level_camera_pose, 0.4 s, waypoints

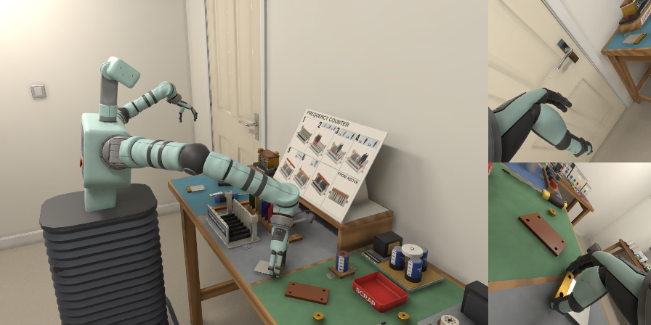R 86 643 912, 0 100 0, -38 0 -92, 51, tips 13 8 105, 18 71 105, 3 71 105. L -325 464 2054, 0 100 0, -97 0 -25, 66, tips 13 0 105, 18 -79 105, 3 -79 105. Base. Camera 658, -1 33 94, 100 2 0
R522661478500600500462500408051t500500500i500500500m500500500 L419616764500600500403500475066t500500500i500500500m500500500 B500500500

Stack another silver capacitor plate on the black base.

R522654478500600500462500408036t501519498i499487499m500493499
